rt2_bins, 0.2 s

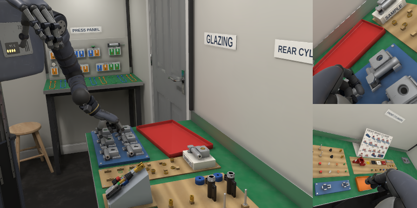R 460 -217 511, 0 0 -100, 100 0 0, 96, tips 15 -12 123, 21 106 124, 4 106 125, -13 107 122, -28 104 102. L 306 255 63, 1 2 -100, -76 -65 -2, 15, tips 17 -25 107, 17 -68 108, 7 -44 74, -9 -40 66, -21 -39 59. Base. Camera 1046 -774 566, -43 86 -27, 90 44 -3

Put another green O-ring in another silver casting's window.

0 128 128 128 128 128 128 0 128 128 128 128 128 128 128 128 128 128 128 128 128 128 128 158 95 129 128 128 122 213 128 128 128 128 128 128 128 128 128 128 128 128 128 128 128 128 128 128
